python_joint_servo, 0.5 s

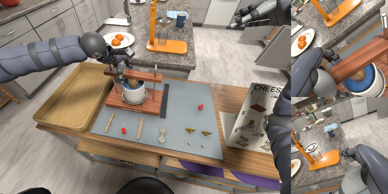R joints 56 33 1 111 47 -99 74, 587 -272 439, 44 69 -58, 85 -53 0, 96, tips 15 -12 123, 21 106 124, 4 106 125, -13 107 122, -28 104 102. L joints 93 44 -90 110 63 -65 60, 565 110 216, 0 -9 -100, -97 23 -2, 73, tips 15 -3 125, 24 -91 126, 7 -91 125, -10 -40 66, -22 -39 58. Torso joints 689. Base. Head 2 51. Camera 127 3 595, 63 2 -77, 4 -100 0
right.servo_j([0.970, 0.580, 0.014, 1.945, 0.823, -1.731, 1.284])
right.gripper.move(0.096)
right.move_thumb(0.015, -0.012, 0.123)
right.move_index(0.021, 0.106, 0.124)
right.move_middle(0.004, 0.106, 0.125)
right.move_ring(-0.013, 0.107, 0.122)
right.move_little(-0.028, 0.104, 0.102)
left.servo_j([1.616, 0.769, -1.569, 1.912, 1.104, -1.138, 1.044])
left.gripper.move(0.073)
left.move_thumb(0.015, -0.003, 0.125)
left.move_index(0.024, -0.091, 0.126)
left.move_middle(0.007, -0.091, 0.125)
left.move_ring(-0.010, -0.040, 0.066)
left.move_little(-0.022, -0.039, 0.058)
torso.move(0.689)
base.move(0.000, 0.000, 0.000)
head.move(0.038, 0.884)

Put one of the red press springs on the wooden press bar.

right.servo_j([0.971, 0.580, 0.013, 1.947, 0.823, -1.733, 1.286])
left.servo_j([1.639, 0.871, -1.487, 2.010, 1.193, -1.146, 1.093])
left.gripper.move(0.053)
left.move_thumb(0.015, -0.017, 0.124)
left.move_index(0.023, -0.079, 0.125)
left.move_middle(0.007, -0.077, 0.125)
left.move_little(-0.021, -0.039, 0.059)
head.move(0.039, 0.883)
